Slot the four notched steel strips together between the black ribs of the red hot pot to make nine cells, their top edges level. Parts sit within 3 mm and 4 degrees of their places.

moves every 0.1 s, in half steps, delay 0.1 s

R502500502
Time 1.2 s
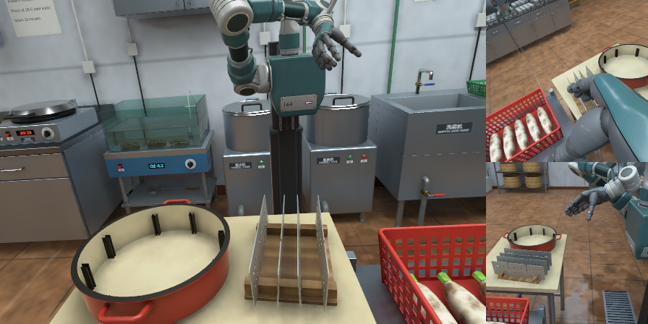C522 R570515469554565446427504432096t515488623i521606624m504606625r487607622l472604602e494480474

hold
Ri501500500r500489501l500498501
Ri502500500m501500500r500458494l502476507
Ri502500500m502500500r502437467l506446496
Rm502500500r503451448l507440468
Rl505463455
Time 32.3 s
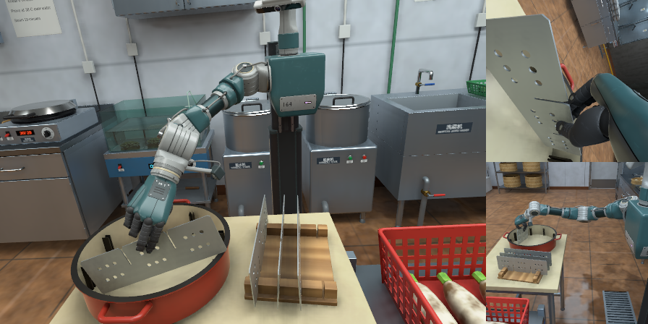C522 R443591377454589495504497400000t515537624i523549625m506549625r490540560l479540555e445562483

hold
R502492504
R504486504500500502500t501517494r500501499l500501499
R506480504500502506500
R510476503499502512500
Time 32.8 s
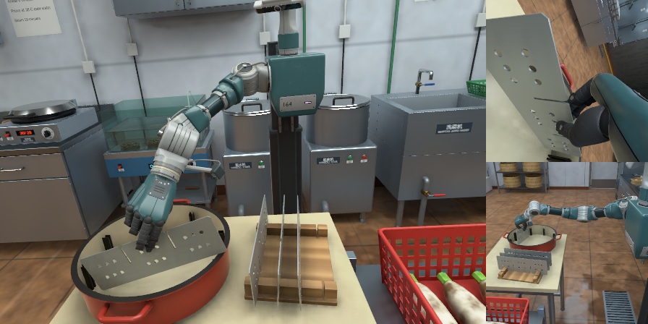C522 R443590377453588495504497400000t515537624i523549625m506549625r490541557l478541552e445562483

R512476503499502514500r500501499
R512472505501502516500
R512474505501502516500
R512474505501502516500
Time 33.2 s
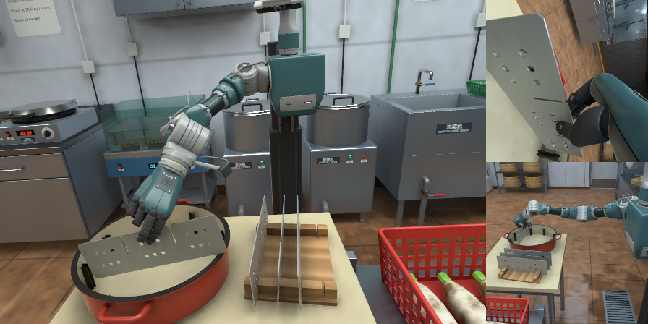C522 R445585378445583496503497400000t515537624i523550625m506549625r490542556l478541551e446561482

R512476505501504514500
R512474505501504514500
R512476505501502516500
R512478505501502516500
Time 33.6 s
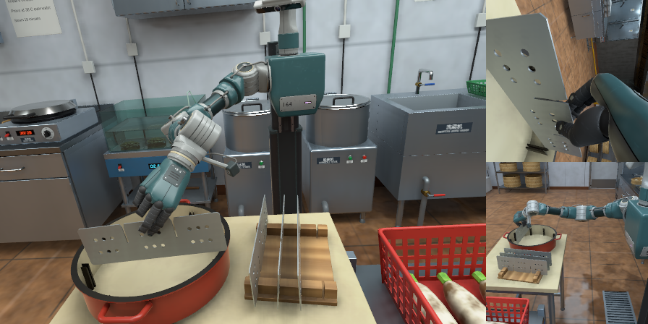C522 R446581379436577498501498400000t515537624i523550625m506549625r490542556l478541551e447560480

R504480506501502514500
R496482504501502510500
R484486505
R478490503e490490505
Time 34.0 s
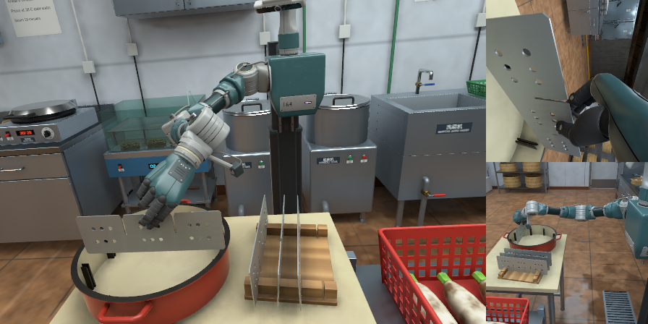C522 R446578379430571499500498400000t515537624i523550625m506549625r490542556l478541551e448559479

R478492503500500502500e488490507
R486494503
hold
hold
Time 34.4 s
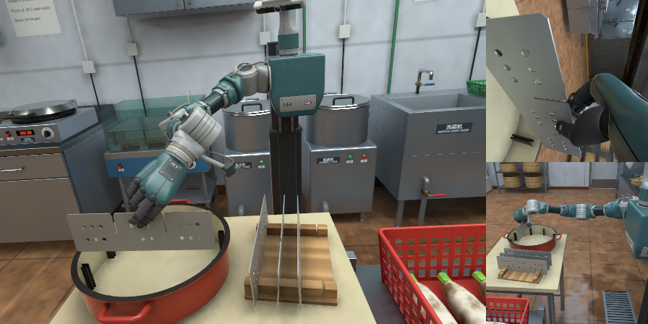C522 R442577379429570499500498400000t515538624i523550625m506549625r490542556l478541551e446558480

R502496504
hold
hold
R502502504
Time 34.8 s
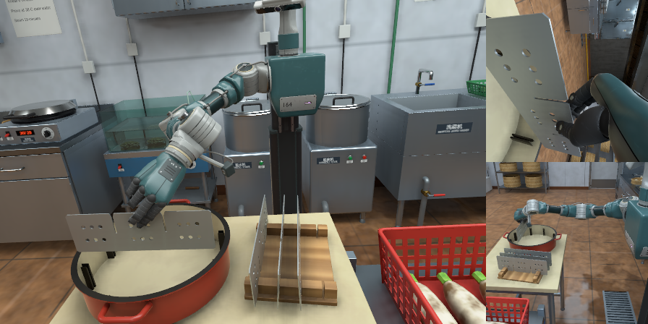C522 R441577379429570499500498400000t515538624i523550625m506549625r490542556l478541551e446558480

R502512504500498500500
R502520504
R502524504
R504526502
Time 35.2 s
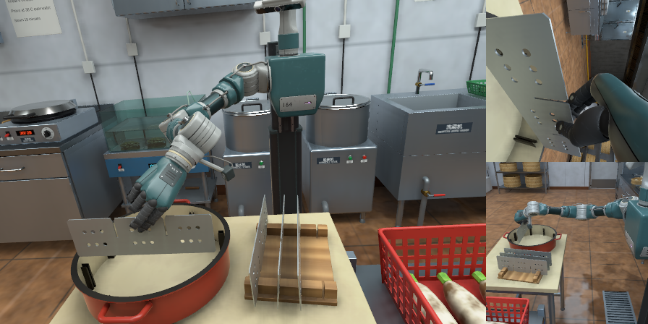C522 R441580380429571498501498400000t515538624i523550625m506549625r490542556l478541551e446559481

R506526500
R504524500
R502518502
R502508504
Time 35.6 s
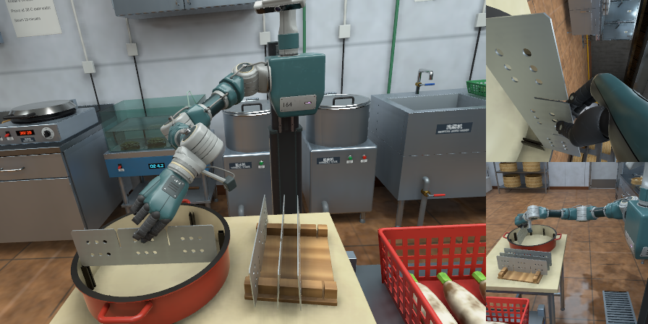C522 R442586379429571498501498400000t515538624i523550625m506549625r490542556l478541551e446561481

hold
hold
R502496502
hold
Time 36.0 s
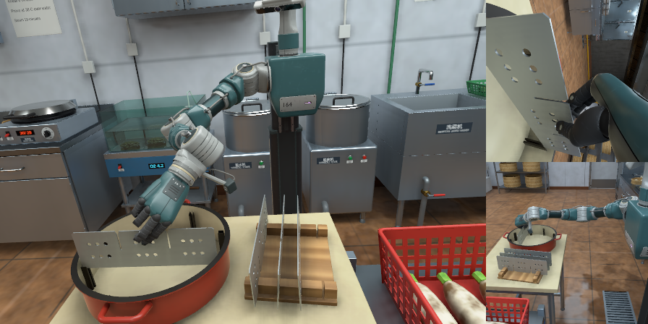C522 R442587379429571498501498400000t515538624i523550625m506549625r490542556l478541551e446562481

R502502502500500498500
R502510502
R502522504
R502532504
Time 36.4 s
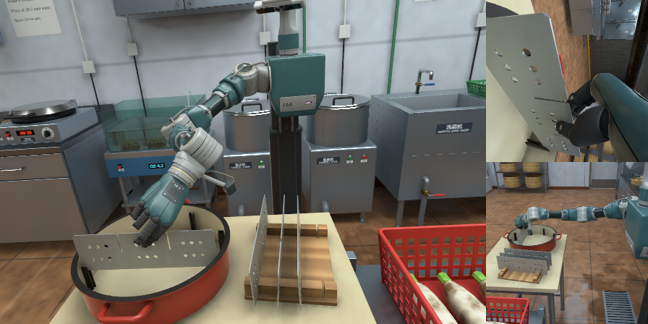C522 R442589379430571498501498400000t515538624i523550625m506549625r490542556l478541551e447562481

R502536504
R502534502
R504532502
R504528504t500517494r499501500
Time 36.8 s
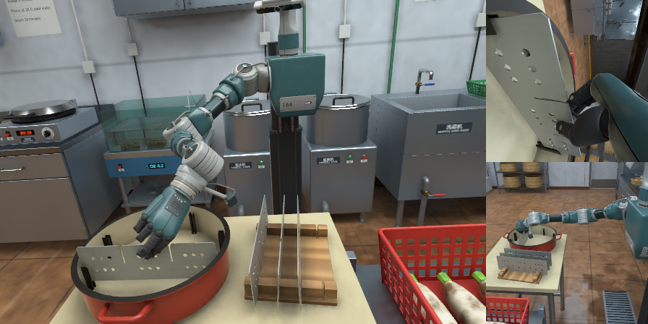C522 R441597379430571498501498400000t515538624i523550625m506549625r490542556l478541551e447565482

R504518504
R502510504
hold
hold
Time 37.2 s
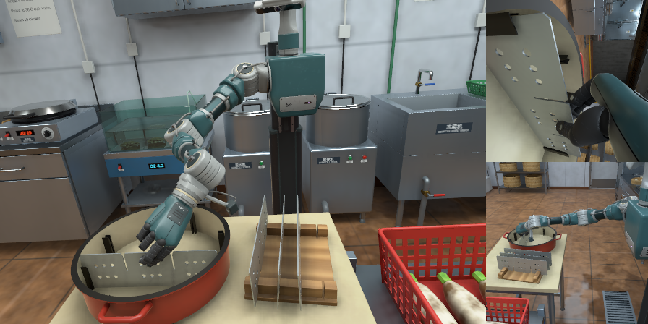C522 R442601379430571498501498400000t515538624i523550625m506549625r490543556l478541551e448567483

R500500502t500513495i498493497m500494497
Rt500504499i499498499m500498499
R502500502t500499500i500501500m500501500
Rt500499500i500501500
Rt500498500i500502500m500502500
Rt500498500i500502500m500503500
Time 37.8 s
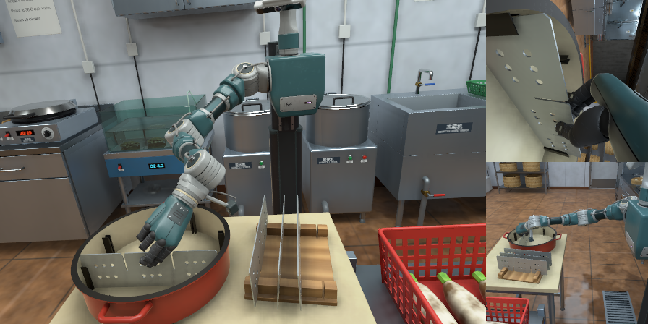C522 R442601379430571498501498400000t515536625i523551625m506551625r490543556l478541551e448567483

R502490502t500495500i500507500m500507500r500499501l500499501
R502478502t500493500i500512500m500511500r500500503l500499504
R502458504t500496500r500499504l500499503
R504444504500498500500t501499500m500506500l501498503
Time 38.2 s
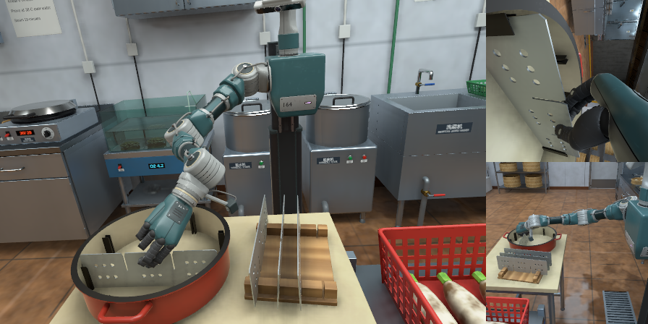C522 R442600379430571498501498400012t514531625i523558625m506558625r490542557l478541553e448567483

R512442505500492500500r501497504l501498503e486476501
R524450509500486500500r500498504l501499503
R537468514500480500500
R549484515500474500500r500500502l501500502
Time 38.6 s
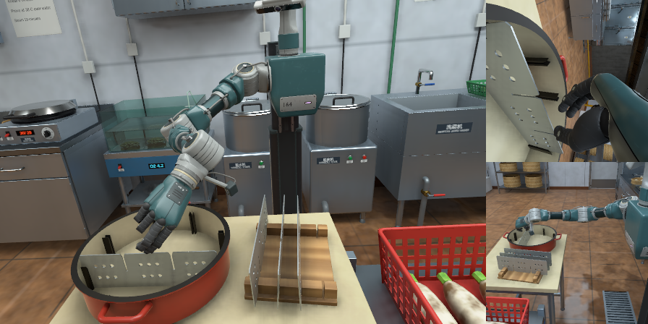C522 R444589380430571495506498400019t515530625i523564625m506564625r490540563l478538557e445563483

R557494517500468502500r500500502
R563496519500464502500
R567496520498462500500l500501501
R567498520498462500500
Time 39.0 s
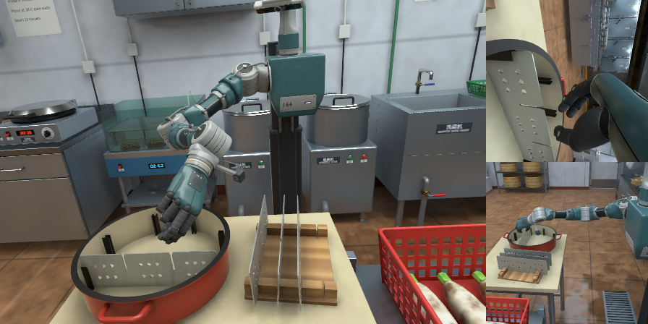C522 R455587383432571479528499404019t515530625i523564625m506564625r490540565l479538559e441563487

R565498521500462500500
R565498521500462502500
R565498521500462502500
R565498519500460500500
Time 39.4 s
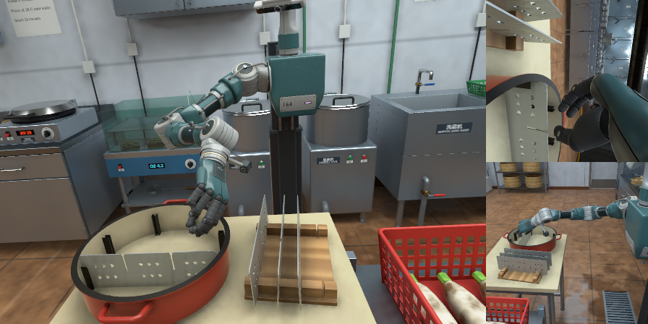C522 R469587386440570461553498415019t515530625i523564625m506564625r490540566l479539560e438563491

R565496519500460500500e487486511
R563496519500462500500
R565496519500462500500
R565498519500462500500
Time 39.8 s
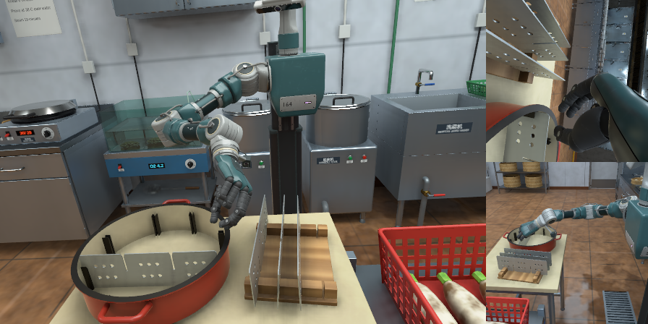C522 R482587389453569446574499433019t515530625i523564625m506564625r490540566l479539560e435561494

R563496519500462502500
R563496519500462502500
R563496519500462500500
R563498519500462500500
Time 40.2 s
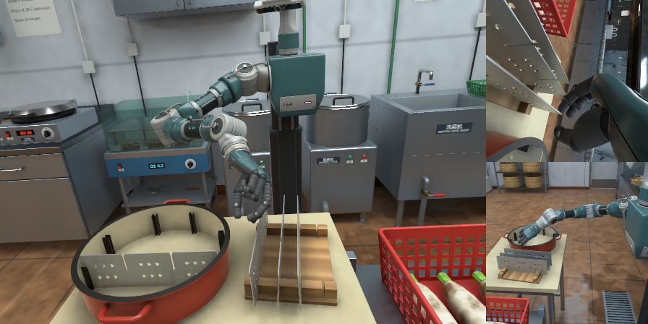C522 R496586393468569435590500456019t515530625i523564625m506564625r490540566l479539560e435560493

R559496517500464500500
R555498515500468500500
R543500512498474500500
R532506508500480500500
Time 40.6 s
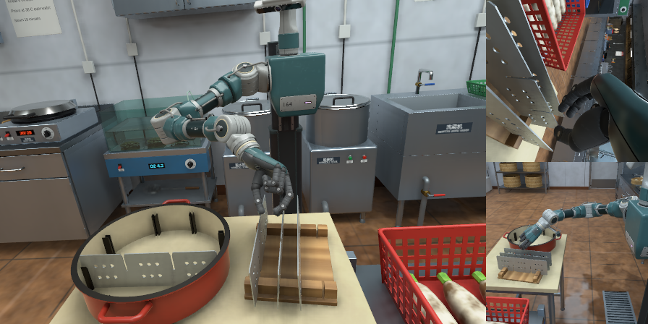C522 R509586396486569429598500480019t515530625i523564625m506564625r490540566l479539560e436558491

R520510505500488500500
R510516503
hold
hold
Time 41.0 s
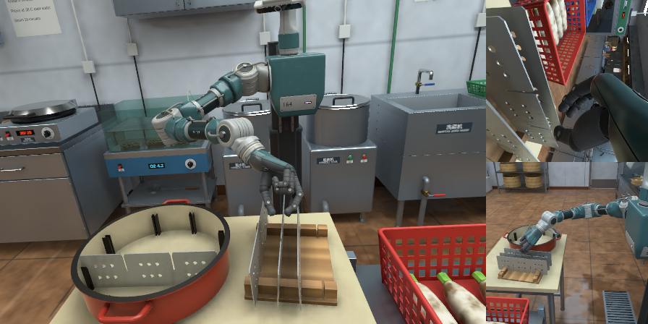C522 R513588397493569428599500490019t515530625i523564625m506564625r490540566l479539560e437559490

hold
R502508502
R502516500
R502528500
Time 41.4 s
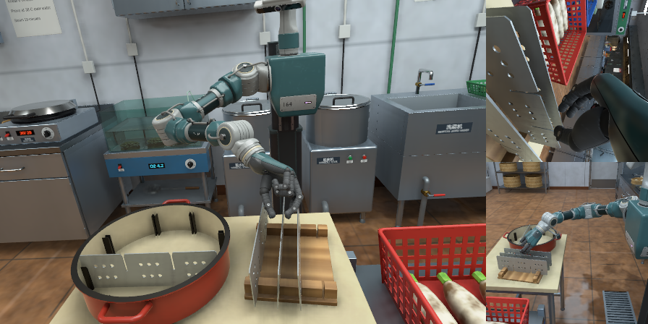C522 R513590397493569428599500490019t515530625i523564625m506564625r490540566l479539560e437559491

R502534500
R502534500
R502530500
R502524502
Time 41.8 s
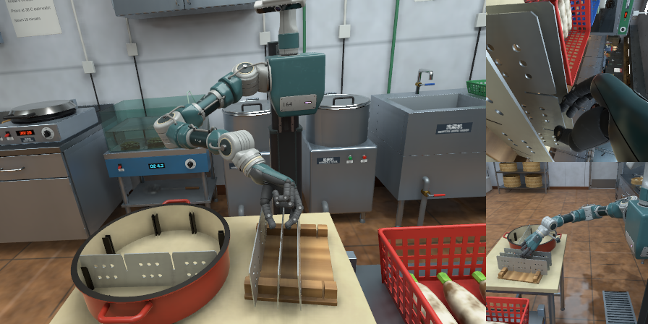C522 R513597396493569428599500490019t515530625i523564625m506564625r490540566l479539560e438562491

R502518504
R502510504
R502504502
hold
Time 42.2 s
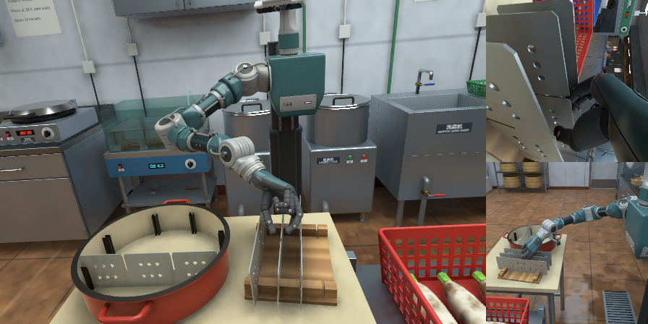C522 R513600396493569428599500490019t515530625i523564625m506564625r490540566l479539560e438564492

hold
Rt500503500i501497500m500497500
Rt500506500i501495500m500495500
Ri500495500m500495500
Rt500505500i500495500m500495500
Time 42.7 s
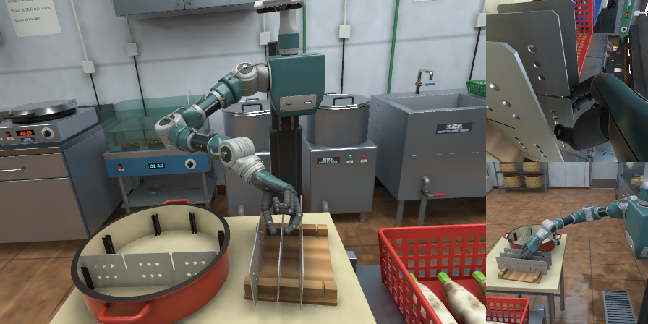C522 R513600396493569428599500490014t515532625i524561625m506561625r490540566l479539560e438564492

Rt500505500i500495500m500495500
Rt500505500i500495500m500495500
Rt500505500i500494500m500495500
Rt500502499i500498499m500499499
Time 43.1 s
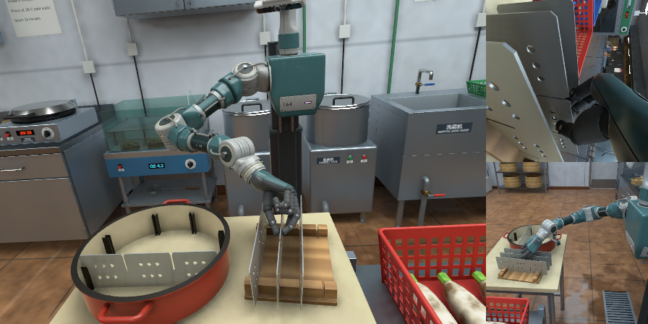C522 R513600396493569428599500490001t515539625i524555626m506555625r490540566l479539560e438564492

Rt500508497i499497498m500497498r500501499l500500499
Rt501514494i498495497m500495497r500500497l500500497
Rt501517493i498492497m500493496l501500497
Ri498492497r500500497
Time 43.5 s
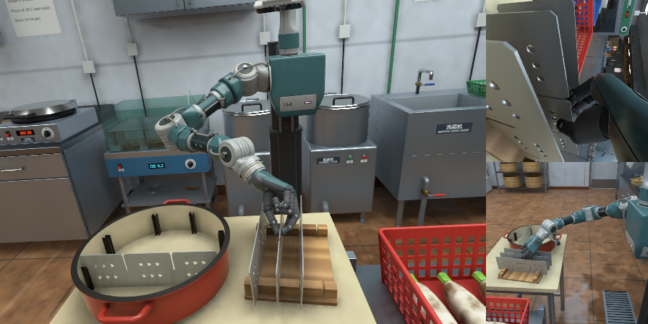C522 R513600396493569428599500490000t515541624i524554625m506554625r490540564l478539558e438564492

R502496504r500500497l501501498
R502490504l501500498
R502480502r500500497l500500498
R504460502l500500498
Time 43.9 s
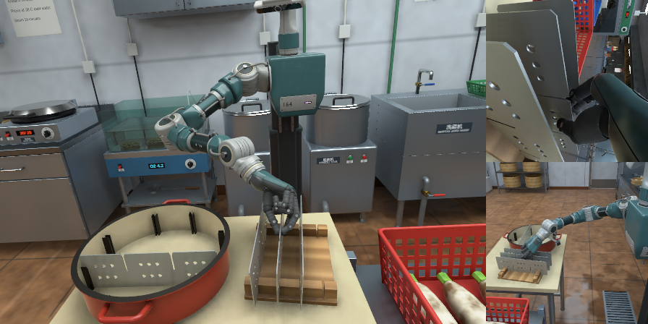C522 R513600396493569428599500490000t516541624i524554625m507553625r490540561l479540555e438563492

R504444502r500501497l500500498
R504422504
R502408504l500501498
R502400504
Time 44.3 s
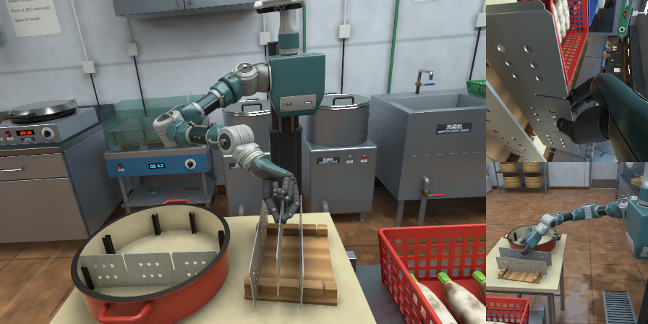C522 R513590396493569428599500490000t516541624i524554625m507553625r490540558l479540553e437560490

R498406504500502500500r500501499
R490426505500508500500e494468494
R478450505498516500500r499501499l500501499e488476505
R466474508498522500500
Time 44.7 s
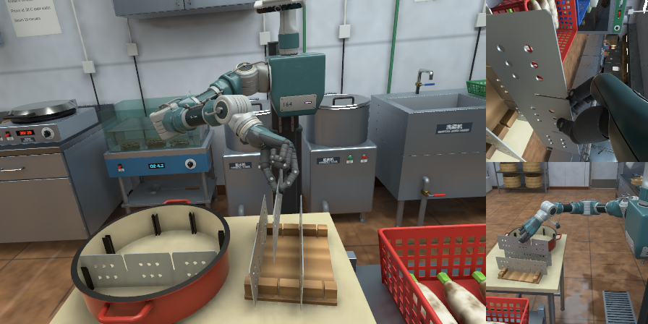C522 R513573396492569428599500489000t516541624i524554625m507553625r490541557l478541552e436553488

R456490510500528500500
R447498511500534500500r500502500
R445502511500538502500
R443502511500540502500
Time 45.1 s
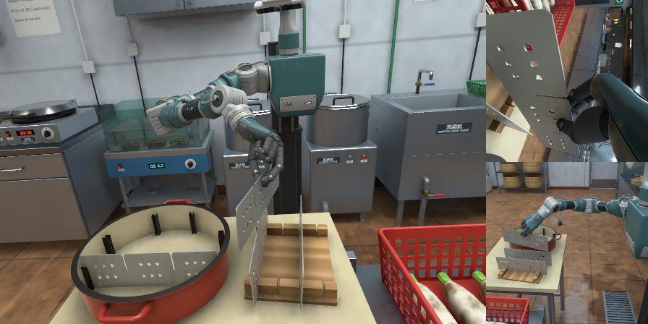C522 R504569397480569430596500472000t516541624i524554625m507553625r490542556l478542551e433551492

R443500511500540500500
R441500511500540500500
R441500511500538500500
R440500509500538502500
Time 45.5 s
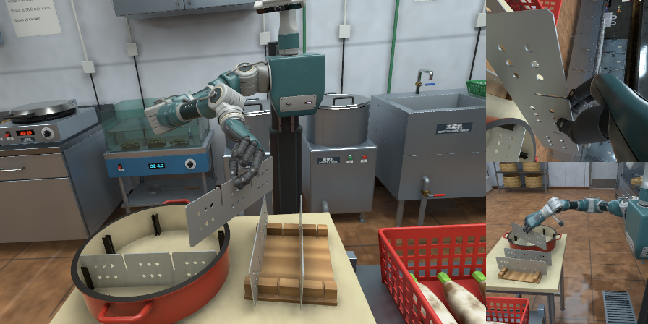C522 R489570399459569440582500443000t516541624i524554625m507553625r490543556l478542551e431551496

R440500509500538502500
R442500509500540500500
R440500509500540500500
R440500509500538502500t501514495
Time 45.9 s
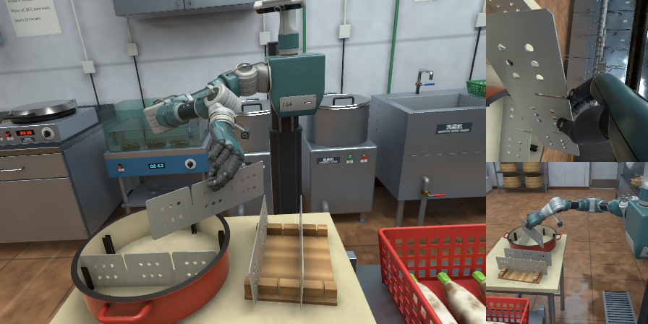C522 R477570401445569452566500425000t516541624i524554625m507553625r490543556l478542551e429552498

R440500509500538502500
R440500509500540500500
R440500507500540500500e500496498
R440500507500538502500e500496498
